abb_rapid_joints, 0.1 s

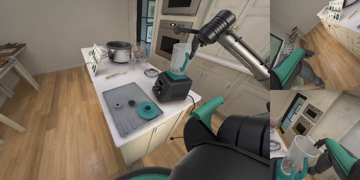R joints 139 110 -109 133 30 -96 60, 354 -551 388, 29 -43 -85, 47 -71 52, 80, tips 15 0 124, 24 95 126, 6 94 125, -10 40 66, -21 39 60. L joints 32 79 7 112 80 -95 21, 409 405 375, 0 0 -100, -100 0 0, 96, tips 15 12 123, 21 -106 124, 4 -106 125, -13 -107 122, -28 -104 102. Torso joints 380. Base. Head -30 40. Camera 81 -43 533, 65 -38 -65, -50 -87 1
T_ROB_R: MoveAbsJ [139.4,109.5,-108.6,132.6,29.7,-96.3,60.0], vmax, fine, tool0;
T_ROB_R: g_MoveTo 79.6;
T_ROB_R: Set_thumb [14.6,-0.4,124.4];
T_ROB_R: Set_index [23.7,94.5,125.6];
T_ROB_R: Set_middle [6.2,93.9,125.1];
T_ROB_R: Set_ring [-9.8,40.0,66.2];
T_ROB_R: Set_little [-21.4,38.9,59.9];
T_ROB_L: MoveAbsJ [31.6,79.3,7.4,112.3,80.4,-94.8,20.7], vmax, fine, tool0;
T_ROB_L: g_MoveTo 96.0;
T_ROB_L: Set_thumb [15.0,12.0,123.1];
T_ROB_L: Set_index [21.1,-105.7,124.2];
T_ROB_L: Set_middle [4.0,-106.2,125.3];
T_ROB_L: Set_ring [-12.6,-106.9,121.5];
T_ROB_L: Set_little [-28.1,-104.4,102.2];
Set_torso [380.1];
Set_base [0.0,0.0,0.0];
Set_head [-30.0,40.0];

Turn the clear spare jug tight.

T_ROB_R: MoveAbsJ [137.0,97.4,-112.3,128.8,31.0,-99.0,70.4], vmax, fine, tool0;
T_ROB_R: g_MoveTo 79.9;
T_ROB_R: Set_thumb [15.1,-0.6,124.7];
T_ROB_R: Set_index [23.7,94.7,125.6];
T_ROB_R: Set_middle [6.2,94.1,125.1];
T_ROB_R: Set_ring [-9.8,40.0,66.4];
T_ROB_R: Set_little [-21.1,38.9,60.2];
T_ROB_L: MoveAbsJ [32.0,79.4,6.9,112.3,80.5,-94.6,20.8], vmax, fine, tool0;
Set_base [0.1,0.1,0.0];
